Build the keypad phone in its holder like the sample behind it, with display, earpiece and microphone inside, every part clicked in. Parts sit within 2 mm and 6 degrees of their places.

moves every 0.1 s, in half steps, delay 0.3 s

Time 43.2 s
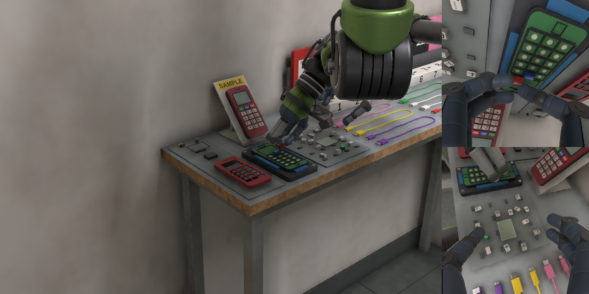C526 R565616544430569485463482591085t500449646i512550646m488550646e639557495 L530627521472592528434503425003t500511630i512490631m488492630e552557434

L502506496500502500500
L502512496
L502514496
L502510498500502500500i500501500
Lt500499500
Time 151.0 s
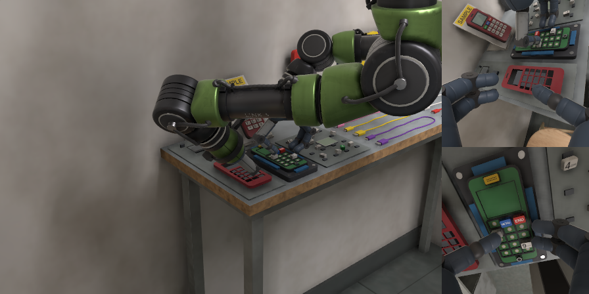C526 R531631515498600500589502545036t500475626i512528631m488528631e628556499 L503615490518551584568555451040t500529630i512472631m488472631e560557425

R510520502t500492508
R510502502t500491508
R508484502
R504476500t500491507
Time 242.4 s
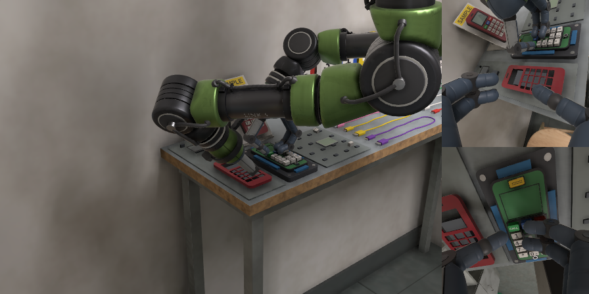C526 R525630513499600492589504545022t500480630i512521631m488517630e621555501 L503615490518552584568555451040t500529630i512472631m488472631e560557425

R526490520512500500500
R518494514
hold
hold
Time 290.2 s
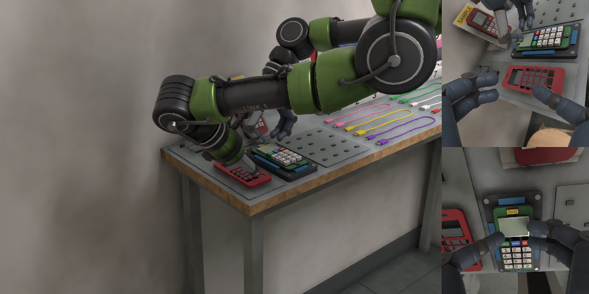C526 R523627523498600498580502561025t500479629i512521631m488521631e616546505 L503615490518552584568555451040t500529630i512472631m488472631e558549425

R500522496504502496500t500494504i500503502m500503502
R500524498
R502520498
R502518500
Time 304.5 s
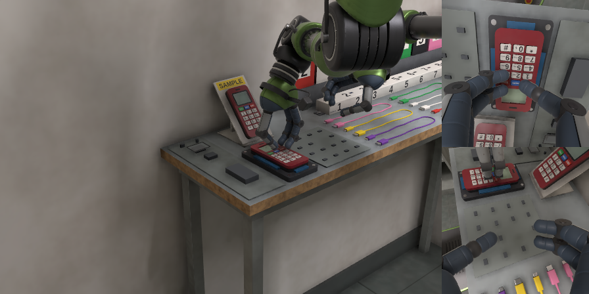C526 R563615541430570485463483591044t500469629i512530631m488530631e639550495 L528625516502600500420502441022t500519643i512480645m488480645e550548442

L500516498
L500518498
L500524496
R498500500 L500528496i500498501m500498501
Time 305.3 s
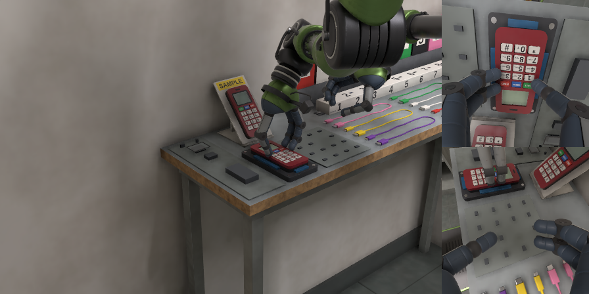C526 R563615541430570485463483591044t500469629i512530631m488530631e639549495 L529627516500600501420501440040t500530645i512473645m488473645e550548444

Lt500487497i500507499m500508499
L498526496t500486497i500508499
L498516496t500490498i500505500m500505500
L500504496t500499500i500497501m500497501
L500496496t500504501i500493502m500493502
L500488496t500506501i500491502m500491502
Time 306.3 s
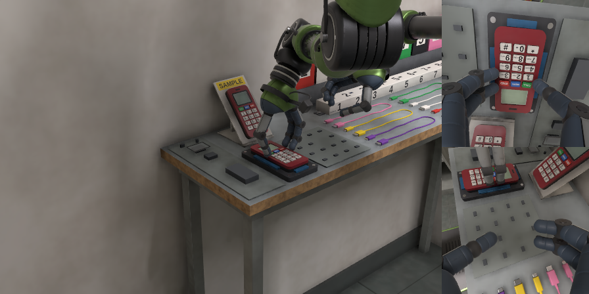C526 R562615541430570485463483591044t500469629i512530631m488530631e639550495 L528626516501600500420501440049t500534645i512468646m488468646e550548443

L500496498
Lm500501500
hold
hold
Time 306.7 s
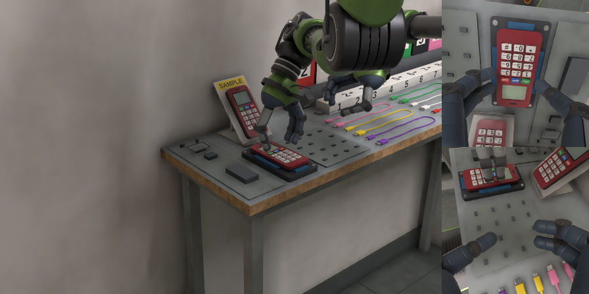C526 R563615541430570485463483591044t500469629i512530631m488530631e639550495 L528623516500600500420501440053t500536645i512465647m488465647e550548442

Lt500506502i500495502m500495502
Lt500518504i500482503m500482503
Lt500528502i500471501m500471501
Lt500530498i500469498m500469498
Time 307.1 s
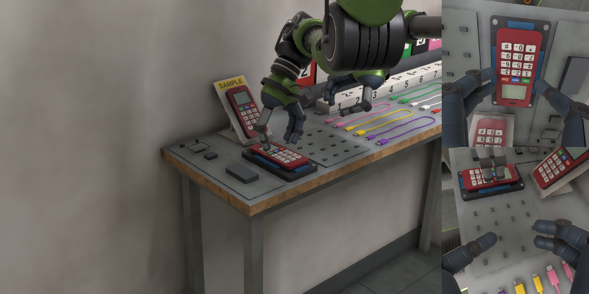C526 R563615541430570485463483591044t500469629i512530631m488530631e639550495 L528623516500600500420501440055t500537646i512464647m488465647e550548442

Lt500523497i500477497m500477497
hold
Lt500505499
hold
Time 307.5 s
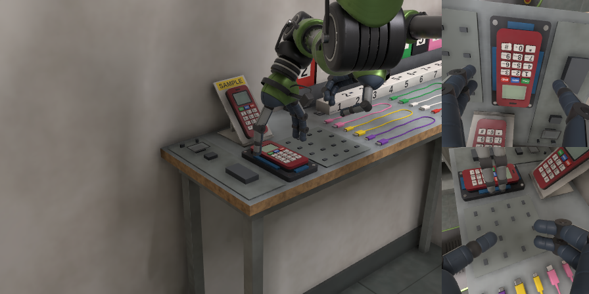C526 R563615541430570485463483591044t500469629i512530631m488530631e639550495 L528623516500600500420501440122t500570647i512431648m488431648e550548442

L500498500t500496500i500504500m500504500
L492498502t500488500i500512500m500512500
L482496506i500511500
L470496508t500490499i500510499m500510499
L464494512t500490499i500510499m500510499
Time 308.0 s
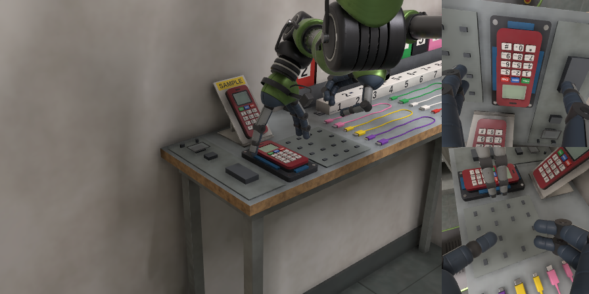C526 R563615541430570485463483591044t500469629i512530631m488530631e639550495 L528623516500600500420501440126t500572646i512429647m488429647e550548442

L460496512t500490500i500511500m500511500
L460496514500500502500t500489500i500512500m500512500
L460498514t500489499i500512497m500512497
L460498514t500489495i500512493m500512493
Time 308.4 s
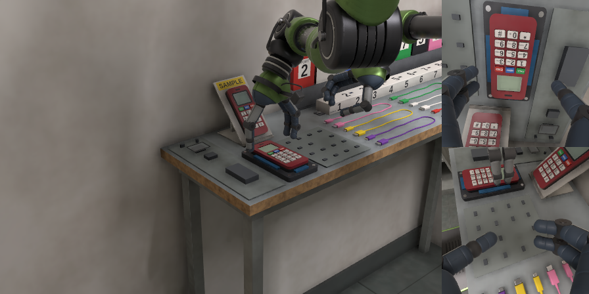C526 R563615541430570485463483591044t500469629i512530631m488530631e639550495 L523622518501600500420501440097t500558646i512444646m488444647e550548444

L460498514t500488490i500513486m500513486
L460500514t500487485i500511487m500511487
L460500512t500489497i500506499m500506499
L460500512t500499497i500501497m500501497
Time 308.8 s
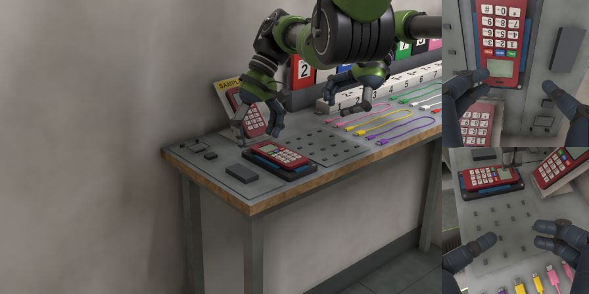C526 R563615541430570485463483591044t500469629i512530631m488530631e639550495 L516622520500600500420500440066t500544643i512460642m488460642e548547448

L460502514t500497498i500503498m500503498
L460502514t500483491i500512494m500512494
L458502514t500499497i500499500m500499500
L460504512t500504498i500497499m500497499
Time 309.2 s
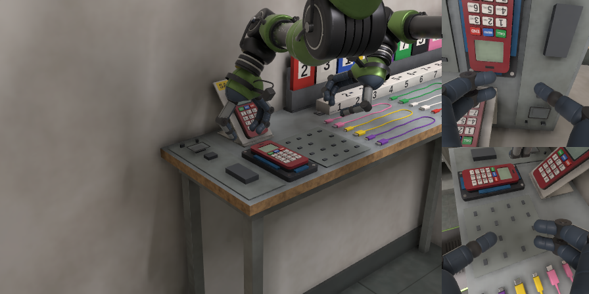C526 R563615541430570485463483591044t500469629i512530631m488530631e639550495 L509622523500600500420500440048t500534635i512468633m488468634e545546452

L460504514498500502500
L460504514
L460504514i500499500m500499500
L460508512
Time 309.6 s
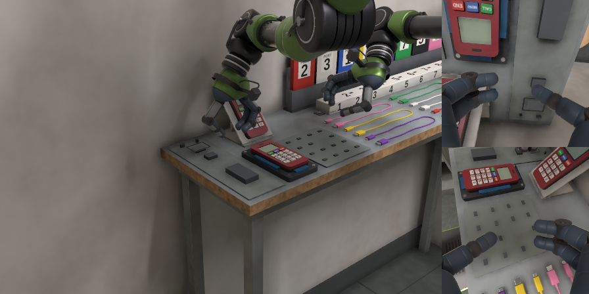C526 R563615541430570485463483591044t500469629i512530631m488530631e639550495 L501623526500600500420500440044t500531630i512470631m488470631e542544458

L460508512
L462510514
L462510514
L462512514
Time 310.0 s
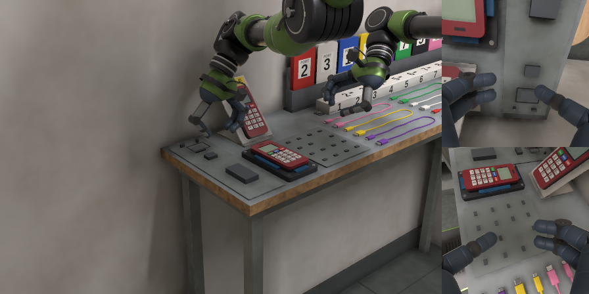C526 R563615541430570485463483591044t500469629i512530631m488530631e639550495 L494624528499600499420499440046t500532629i512469631m488469631e539542462

L464514512
L466516510
L472516508
L482512506
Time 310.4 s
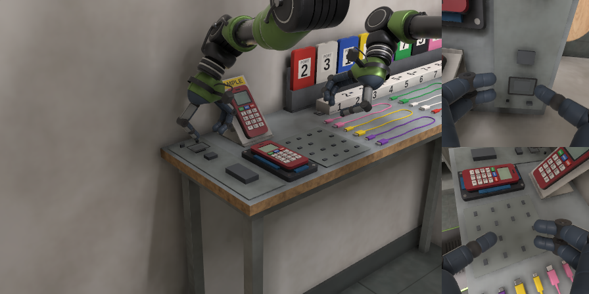C526 R563615541430570485463483591044t500469629i512530631m488530631e639550495 L487626531499600499420499440046t500532629i512469631m488469631e535539468

L490506502
hold
hold
hold
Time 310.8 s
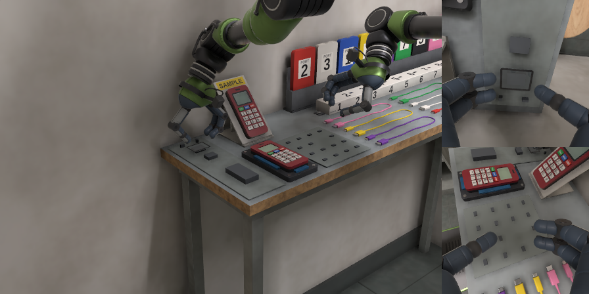C526 R563615541430570485463483591044t500469629i512530631m488530631e639550495 L483629533499600499420499440046t500532629i512469631m488469631e530535474

L502510498
L502522498
L502526498
L500520498
L500512496
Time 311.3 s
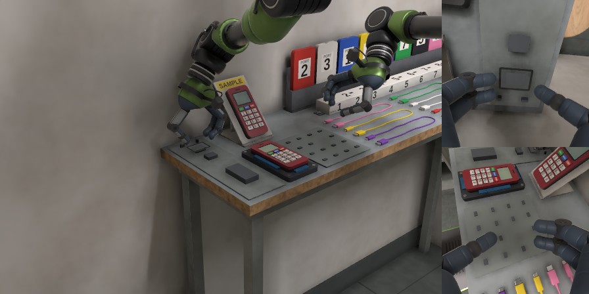C526 R563615541430570485463483591044t500469629i512530631m488530631e639550495 L482631533499600499420499440046t500532629i512469631m488469631e530534475

L500506498
hold
hold
hold
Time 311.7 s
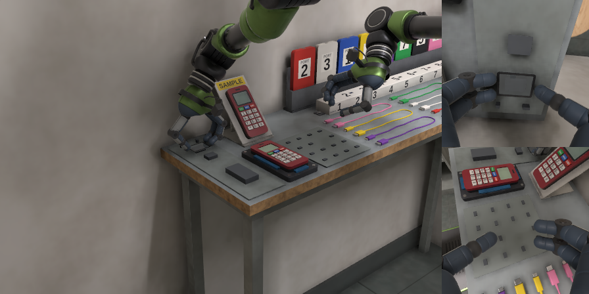C526 R563615541430570485463483591044t500469629i512530631m488530631e639550495 L482634533499600499420499440046t500532629i512469631m488469631e528531478

L502498498t500496500i500504500m500504500
Lt500491500i500508500m500508500
Lt500497499i500502499m500502499
Lt500498498i500502499m500502499
Lt500500499
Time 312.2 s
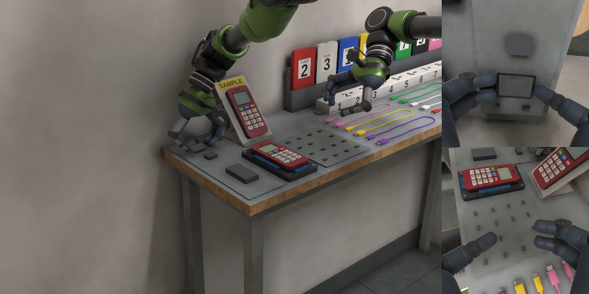C526 R563615541430570485463483591044t500469629i512530631m488530631e639550495 L482635533499600499420499440044t500531629i512470631m488470631e528531479

Lt500497500i500503500m500503500
L500496496
Lt500497500m500503500
L502496496
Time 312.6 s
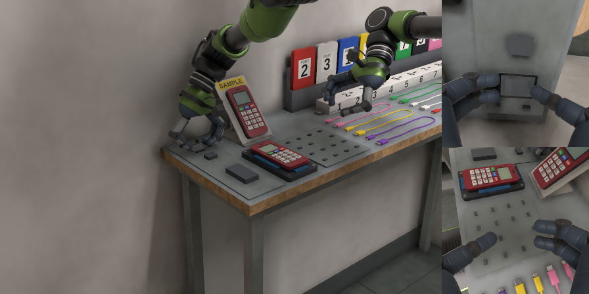C526 R563615541430570485463483591044t500469629i512530631m488530631e639550495 L482635533499600499420499440036t500527628i512473630m488473630e528531479

L502494498
L502492498
L500490498
L502488498
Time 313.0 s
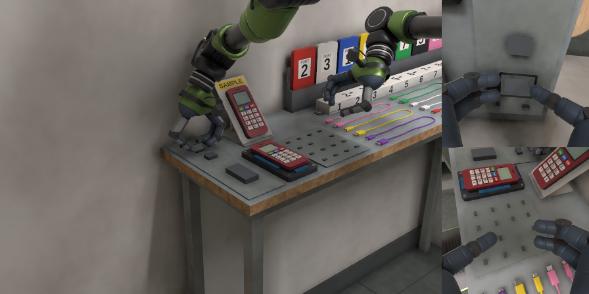C526 R563615541430570485463483591044t500469629i512530631m488530631e639550495 L482634533499600499420499440035t500526629i512474630m488474631e528531478

L514482496
L532476490
L552474484
L566474480
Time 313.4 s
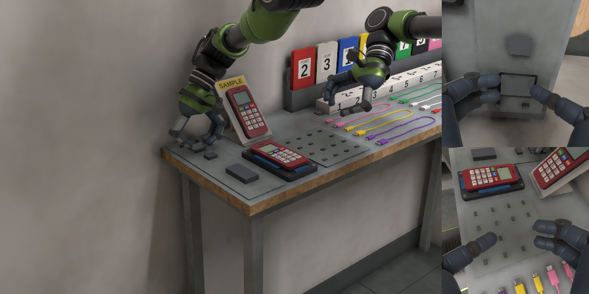C526 R563615541430570485463483591044t500469629i512530631m488530631e639550495 L482633533499600499420499440035t500527629i512474630m488474631e529532477

L576478480
L578484480
L578488480
L578492478
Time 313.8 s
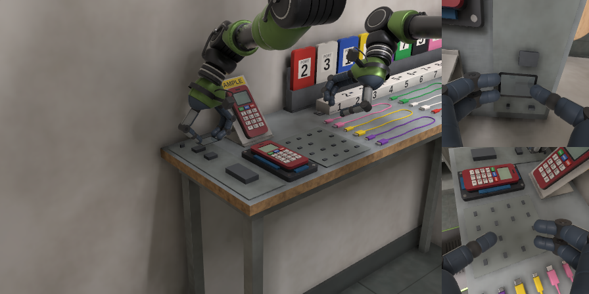C526 R563615541430570485463483591044t500469629i512530631m488530631e639550495 L490629531499600499420499440035t500527629i512474630m488474631e535538469

L580494478
L580498478
L580500478
L576504480
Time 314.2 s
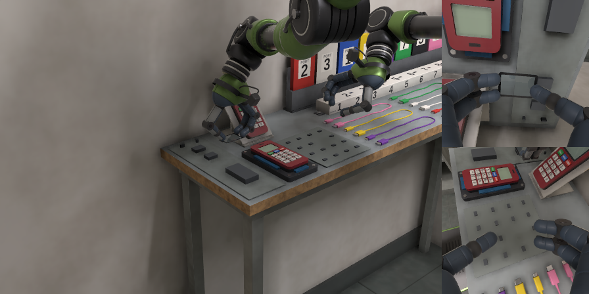C526 R563615541430570485463483591044t500469629i512530631m488530631e639550495 L503627528499600499420499440035t500527629i512474630m488474631e542543460

L562504484
L546506486
L526504492
hold
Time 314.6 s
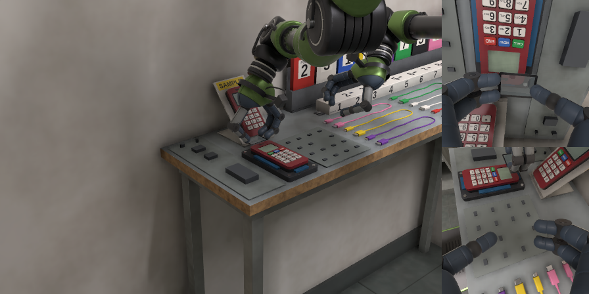C526 R563615541430570485463483591044t500469629i512530631m488530631e639550495 L517627524499600499420499440035t500527629i512474630m488474631e547546454

hold
hold
L500506498
L500512498
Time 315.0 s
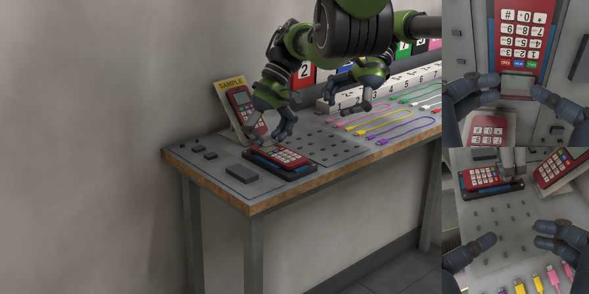C526 R563615541430570485463483591044t500469629i512530631m488530631e639550495 L523628523499600499420499440035t500527629i512474630m488474631e549546452

L500512498
L500510500
Lt500499500i500501500m500501500
Lt500501500i500499500m500499500
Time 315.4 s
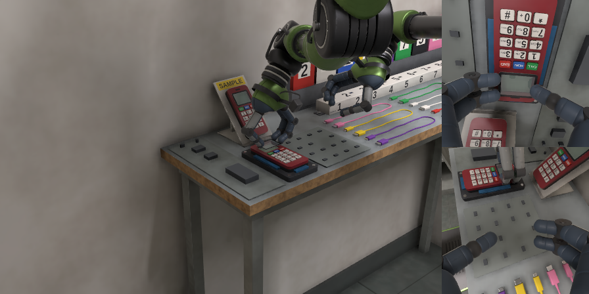C526 R563615541430570485463483591044t500469629i512530631m488530631e639550495 L523629523499600499420499440035t500527629i512474630m488474631e549546452

Lt500502500i500497500m500498500
Lt500504500i500496500m500496500
Lt500504500i500496500m500496500
Lt500503500m500497500
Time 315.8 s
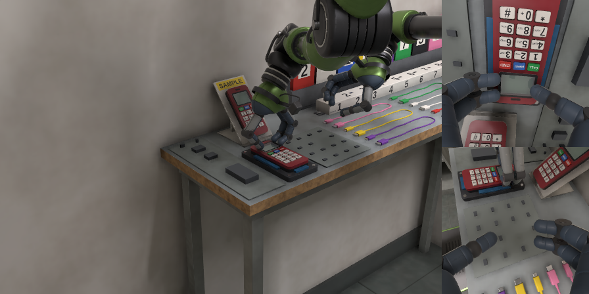C526 R563615541430570485463483591044t500469629i512530631m488530631e639550495 L523630523499600499420499440036t500527629i512474631m488474631e549546453

Lt500502500m500498500
L500498498i500499500
L500492498
L500486498
L500478498
